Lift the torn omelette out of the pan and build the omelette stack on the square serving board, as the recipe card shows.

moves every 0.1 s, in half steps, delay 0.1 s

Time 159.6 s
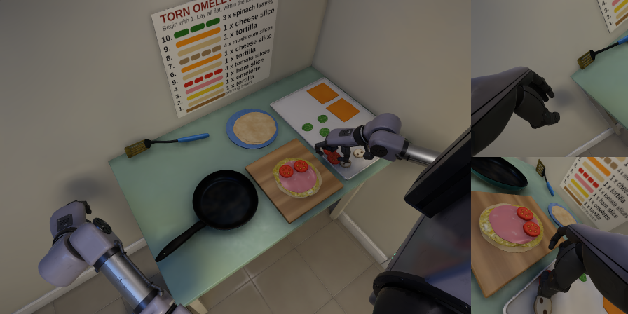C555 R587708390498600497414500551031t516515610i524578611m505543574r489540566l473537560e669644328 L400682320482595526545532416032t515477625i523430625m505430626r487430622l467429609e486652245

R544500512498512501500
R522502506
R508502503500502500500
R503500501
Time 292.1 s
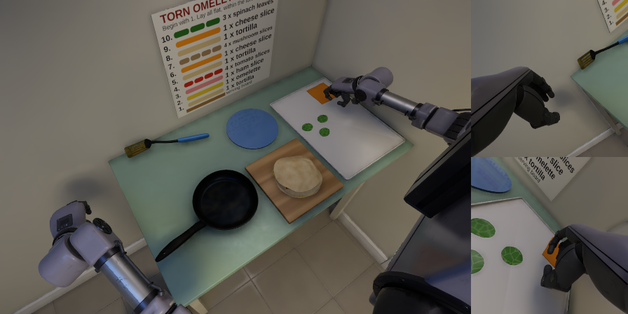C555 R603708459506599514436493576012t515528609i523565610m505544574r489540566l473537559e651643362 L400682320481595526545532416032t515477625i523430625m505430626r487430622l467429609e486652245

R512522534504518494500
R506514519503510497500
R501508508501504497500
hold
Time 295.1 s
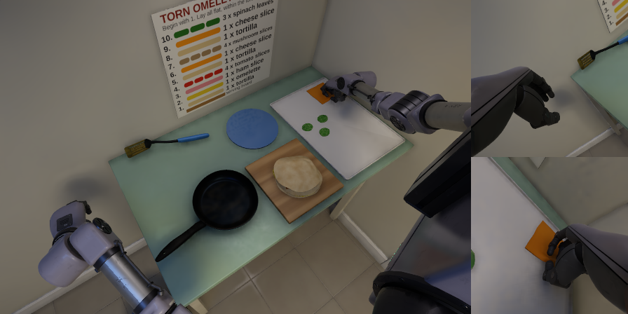C555 R606722478511598516446492584000t515537609i522561609m505544574r489540566l473537559e619641378 L400682320481595526545532416032t515477625i523430625m505430626r487430622l467429609e486652245

Rt500503499
Rt500503500
Rt500503500
Rt500503500
Rt500503500
Rt500504500
hold
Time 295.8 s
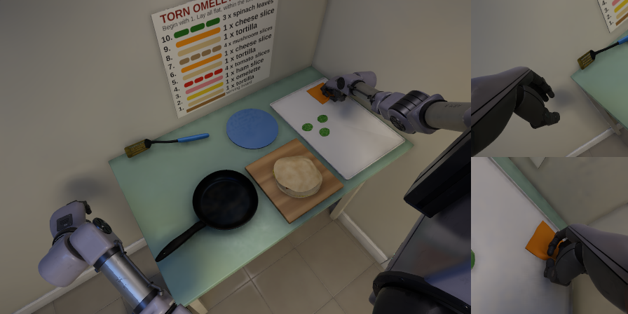C555 R606722478511598516446492584000t515542609i522561609m505544574r489540566l473537559e619641378 L400682320481595526545532416032t515477625i523430625m505430626r487430622l467429609e486652245

Rt500504500
Rt501501499i500497500
Rt501504497i500495498m500500497r500501498l500500498
Rt501506496i499492497r500500497
Rm500500497r500500497l500500497
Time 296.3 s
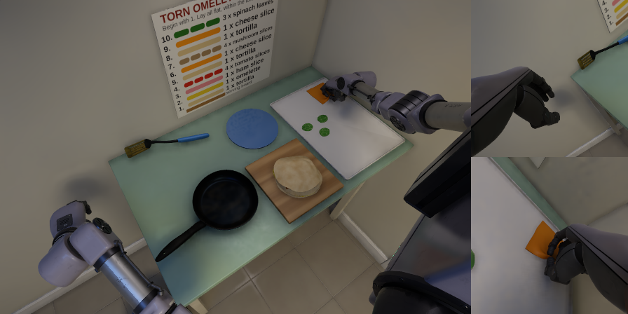C555 R606722478511598516446492584000t515545608i522560609m505544573r489540565l473537558e619641378 L400682320481595526545532416032t515477625i523430625m505430626r487430622l467429609e486652245

Rm500500497r500500497
Rm500500497r500500497l500500498
Rm500500497r500500497l500500498
R500498500m500500497r500500497l500500498
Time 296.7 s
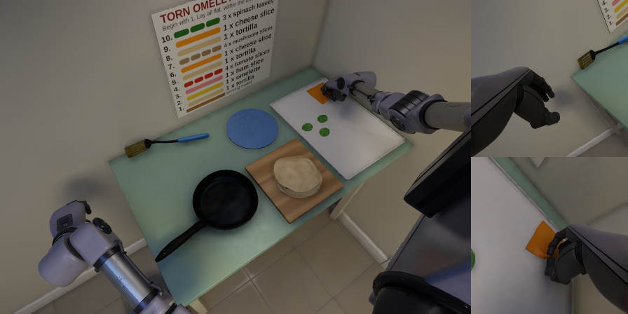C555 R606722478511598516446492584000t515545608i522559609m505544569r489540561l473537556e619641378 L400682320481595526545532416032t515477625i523430625m505430626r487430622l467429609e486652245

R499484503m500500497r500501497l500501498
R495464509501500502500m500500497l500501498
R491440519507498510500m500500497r500501498l500501498
R489422524510498518500m500501498r500501498
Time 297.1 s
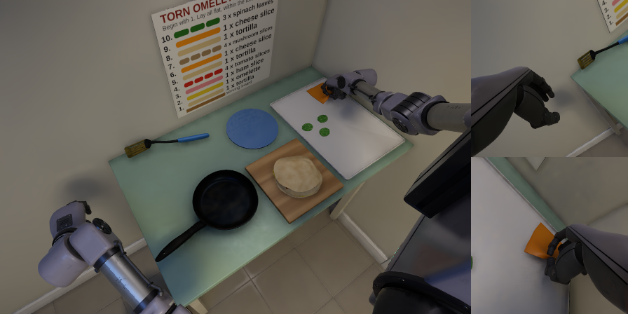C555 R605717479509598516446491583000t515545608i522559609m505544565r488541558l473538553e624641377 L400682320481595526545532416032t515477625i523430625m505430626r487430622l467429609e486652245

R493410520510498518500m500501498r500501499l500501499
R495406515508498514500r500501499
R499410509507498512500l500501499
R501420508507500510500
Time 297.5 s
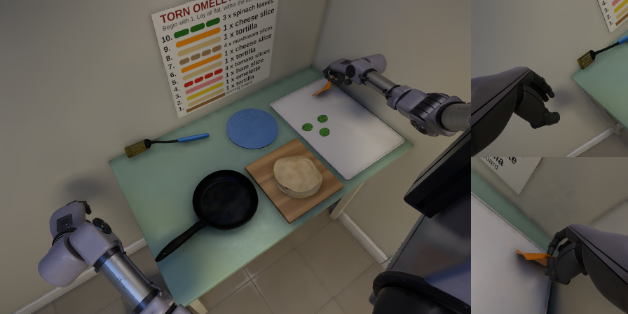C555 R603700483499597523446480582000t515545608i522559609m505545563r488542556l472539551e634640376 L400682320482595526545532416032t515477625i523430625m505430626r487430622l467429609e486652245

R502440506503500507500
R500458504
R500480500501498502500
R500494500
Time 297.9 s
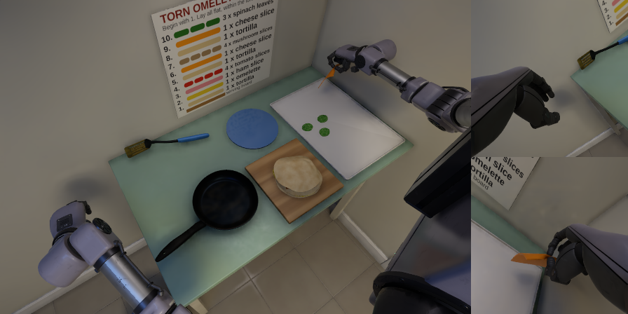C555 R603687485494597526447475581000t515545608i522559609m505545562r488543556l472540551e642636376 L400682320481595526545532416032t515477625i523430625m505430626r487430622l467429609e486652245

hold
hold
hold
hold
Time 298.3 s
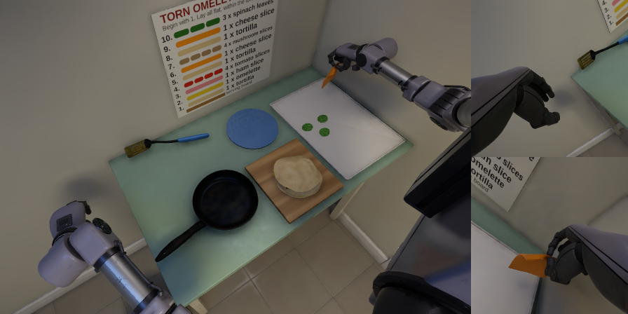C555 R603686485494596526447475581000t515545608i522559609m505545562r488543556l472540551e642636376 L400682320481595526545532416032t515477625i523430625m505430626r487430622l467429609e486652245

hold
R490500482498496501500
R481500465498492501500
R473500446498486501500
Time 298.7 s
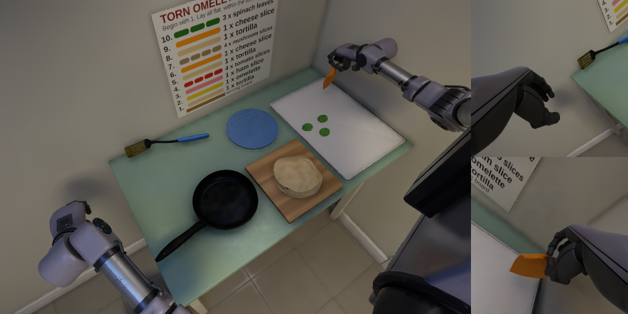C555 R603686484493596525446475580000t515545608i522559609m505545562r488543556l472540551e643636375 L400682320481595526545532416032t515477625i523430625m505430626r487430622l467429609e486652245

R466498434497482503500
R457498420497478503500
R451500410496474502500
R447500407494474502500
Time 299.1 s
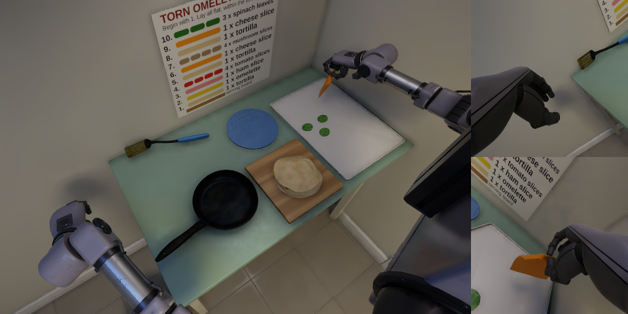C555 R595685470489597523437475573000t515545608i522559609m505545562r488543556l472540551e653636369 L400682320482595526545532416032t515477625i523430625m505430626r487430622l467429609e486652245

R448498409494474502500
R447498407494474502500
R446500403494474502500
R447500405495474504500
